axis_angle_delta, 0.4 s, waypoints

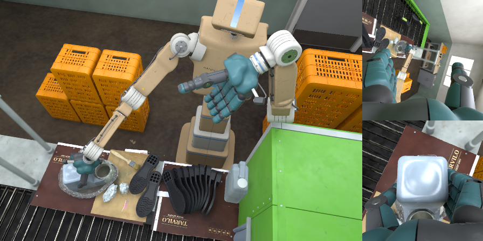R 610 -699 114, 18 -48 -86, -92 -38 2, 113, tips 0 -71 180, 43 68 184, 14 67 184, -14 68 184, -43 68 184. L 514 -104 829, 36 -74 -57, 26 -51 82, 156, tips 0 97 180, 43 -93 183, 14 -93 183, -14 -93 183, -43 -93 183. Camera 980 -105 1480, -50 -7 -86, -16 99 2

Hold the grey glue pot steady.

right position: 0.2 0.5 5.5; rotation: 0.33 -0.75 -0.57 0.6; gripper: 9.8; thumb: 0.0 2.4 0.1; index: 0.0 -1.1 0.1; middle: 0.0 -1.1 0.1; ring: 0.0 -1.1 0.1; little: 0.0 -1.1 0.1
left position: 2.8 -5.6 -3.3; rotation: -0.21 0.39 0.90 7.7
